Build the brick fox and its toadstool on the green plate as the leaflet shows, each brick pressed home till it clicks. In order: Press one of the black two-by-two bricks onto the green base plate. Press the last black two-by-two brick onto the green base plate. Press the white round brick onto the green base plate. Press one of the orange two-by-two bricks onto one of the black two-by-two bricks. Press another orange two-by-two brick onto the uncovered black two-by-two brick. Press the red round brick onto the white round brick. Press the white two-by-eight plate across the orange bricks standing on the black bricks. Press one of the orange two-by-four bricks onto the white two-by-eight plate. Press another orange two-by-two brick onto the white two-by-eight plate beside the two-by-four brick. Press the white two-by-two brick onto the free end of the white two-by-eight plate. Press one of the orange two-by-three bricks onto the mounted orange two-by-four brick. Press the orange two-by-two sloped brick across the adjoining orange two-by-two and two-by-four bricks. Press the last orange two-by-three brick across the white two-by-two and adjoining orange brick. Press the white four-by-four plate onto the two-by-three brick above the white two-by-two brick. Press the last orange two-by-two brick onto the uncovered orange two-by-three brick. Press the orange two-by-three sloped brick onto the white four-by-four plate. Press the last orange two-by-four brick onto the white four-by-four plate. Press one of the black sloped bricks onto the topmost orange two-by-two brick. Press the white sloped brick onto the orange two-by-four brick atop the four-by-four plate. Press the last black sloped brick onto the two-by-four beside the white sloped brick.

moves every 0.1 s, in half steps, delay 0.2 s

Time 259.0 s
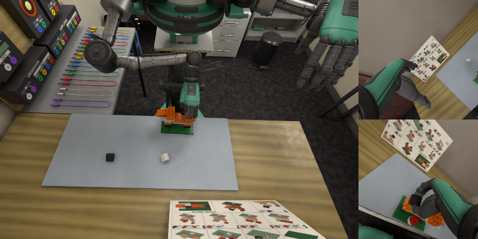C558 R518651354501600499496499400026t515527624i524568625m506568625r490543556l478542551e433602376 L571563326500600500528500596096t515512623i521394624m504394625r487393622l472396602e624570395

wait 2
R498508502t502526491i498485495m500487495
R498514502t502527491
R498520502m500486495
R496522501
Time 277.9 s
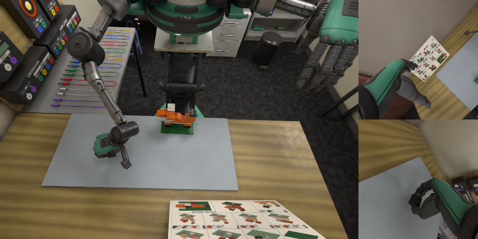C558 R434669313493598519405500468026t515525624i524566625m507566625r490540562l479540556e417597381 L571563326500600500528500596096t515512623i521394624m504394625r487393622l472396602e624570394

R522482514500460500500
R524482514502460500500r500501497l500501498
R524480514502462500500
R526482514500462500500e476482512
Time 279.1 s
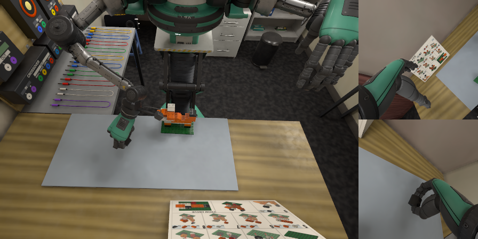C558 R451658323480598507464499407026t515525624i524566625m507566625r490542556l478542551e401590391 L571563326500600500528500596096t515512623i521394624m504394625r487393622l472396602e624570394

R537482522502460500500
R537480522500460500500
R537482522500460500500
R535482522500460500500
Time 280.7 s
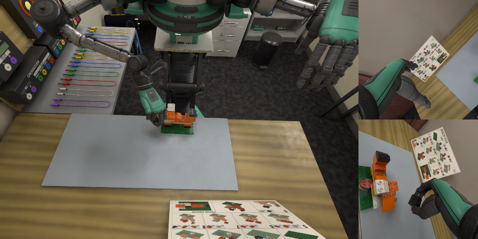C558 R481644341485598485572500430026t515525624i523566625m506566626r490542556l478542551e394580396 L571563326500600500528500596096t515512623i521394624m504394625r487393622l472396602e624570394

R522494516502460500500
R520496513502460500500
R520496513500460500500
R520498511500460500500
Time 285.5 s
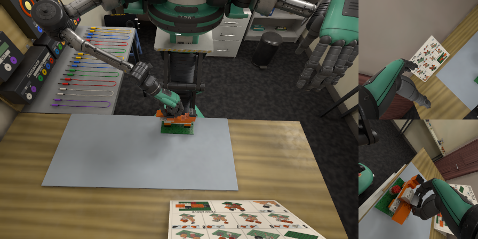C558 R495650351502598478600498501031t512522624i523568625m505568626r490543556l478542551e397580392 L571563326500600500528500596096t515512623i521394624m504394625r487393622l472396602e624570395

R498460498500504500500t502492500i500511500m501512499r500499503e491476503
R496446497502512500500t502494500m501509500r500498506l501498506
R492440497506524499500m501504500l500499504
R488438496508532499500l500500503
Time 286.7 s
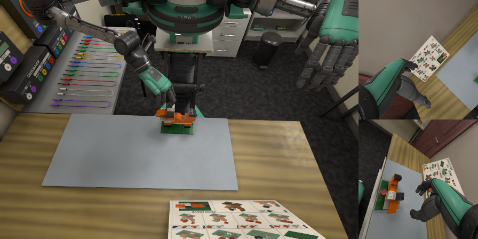C558 R485624348496600492586499448051t514514624i523579625m506579625r490541565l479540559e390570400 L571563326500600500528500596096t515512623i521394624m504394625r487393622l472396602e624570394

R464470486507534495500
R466470486507532497500
R467472489505528497500
R469474489505520497500
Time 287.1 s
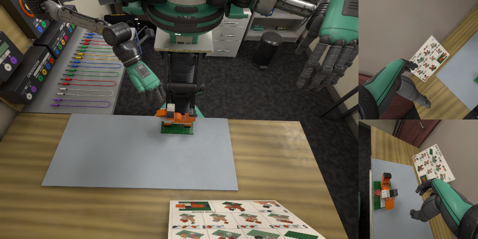C558 R476617345499600498568500427051t514514624i523579625m506579625r490540566l478539560e387568405 L571563326500600500528500596096t515512623i521394624m504394625r487393622l472396602e624570394

R471476491502512498500
R477482492
R486488496
R494494497500500500500
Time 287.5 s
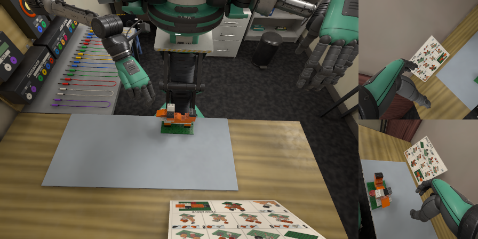C558 R472613343500600500562500422051t514514624i523579625m506579625r490540566l478539560e386567409 L571563326500600500528500596096t515512623i521394624m504394625r487393622l472396602e624570394

R500498500
hold
hold
hold
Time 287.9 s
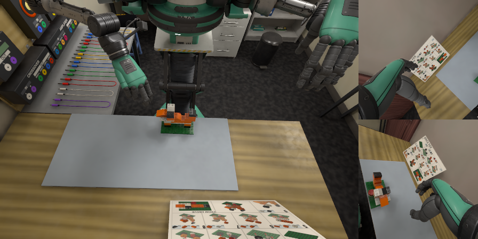C558 R471612343500600500562500422051t514514624i523579625m506579625r490540566l478539560e385567409 L571563326500600500528500596096t515512623i521394624m504394625r487393622l472396602e624570394

hold
hold
hold
hold
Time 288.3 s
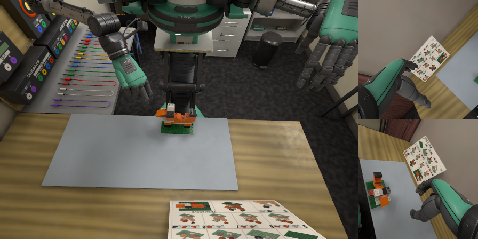C558 R471612343500600500562500422051t514514624i523579625m506579625r490540566l478539560e385567409 L571563326500600500528500596096t515512623i521394624m504394625r487393622l472396602e624570394

hold
hold
hold
hold
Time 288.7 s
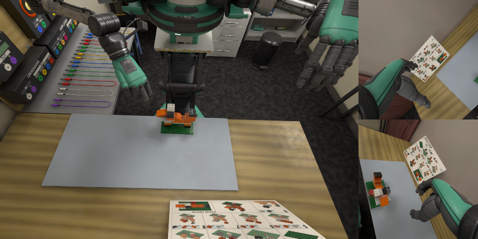C558 R471612343500600500562500422051t514514624i523579625m506579625r490540566l478539560e385567409 L571563326500600500528500596096t515512623i521394624m504394625r487393622l472396602e624570394

done
